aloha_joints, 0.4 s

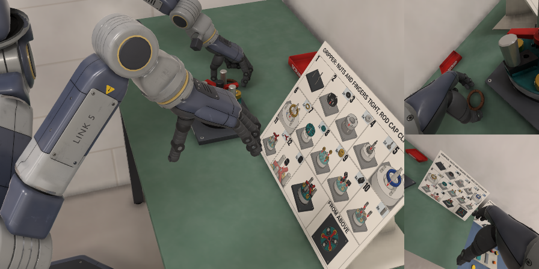R joints 90 72 -49 118 78 -99 15, 375 -380 327, 0 0 -100, 100 0 0, 96, tips 15 -12 123, 21 106 124, 4 106 125, -13 107 122, -28 104 102. L joints 42 77 -118 70 64 -24 33, 607 216 18, 1 -1 -100, -96 29 -1, 62, tips 15 -8 124, 23 -85 126, 6 -86 125, -10 -40 66, -21 -39 60. Torso joints 652. Base. Camera 199 -973 865, 20 74 -64, 96 -28 -2
[0.726, 1.352, -2.064, 1.215, 1.125, -0.421, 0.581, 0.65, 0.015, -0.008, 0.124, 0.023, -0.085, 0.126, 0.006, -0.086, 0.125, -0.010, -0.040, 0.066, -0.021, -0.039, 0.060, 1.568, 1.254, -0.855, 2.052, 1.365, -1.726, 0.267, 1.00, 0.015, -0.012, 0.123, 0.021, 0.106, 0.124, 0.004, 0.106, 0.125, -0.013, 0.107, 0.122, -0.028, 0.104, 0.102, 0.652, 0.000, 0.000, 0.000]

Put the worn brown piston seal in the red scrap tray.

[0.723, 1.340, -2.065, 1.203, 1.117, -0.416, 0.581, 0.60, 0.016, -0.013, 0.124, 0.023, -0.082, 0.126, 0.006, -0.082, 0.125, -0.010, -0.040, 0.066, -0.021, -0.039, 0.060, 1.567, 1.255, -0.856, 2.052, 1.364, -1.726, 0.268, 1.00, 0.015, -0.012, 0.123, 0.021, 0.106, 0.124, 0.004, 0.106, 0.125, -0.013, 0.107, 0.122, -0.028, 0.104, 0.102, 0.652, 0.000, 0.000, 0.000]
